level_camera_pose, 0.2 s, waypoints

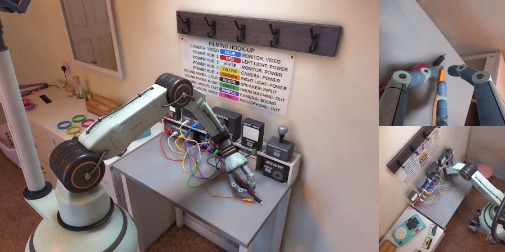R 213 816 877, 44 67 -60, -49 -38 -78, 24, tips 0 -19 147, 17 10 146, -18 10 146. Base. Camera 863, -2 51 86, 100 4 0
R553704469544567440451462422024t500500500i500500500m500500500 B500500500

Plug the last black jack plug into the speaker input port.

R556705466548567443455462419011t500504498i495497497m504497498
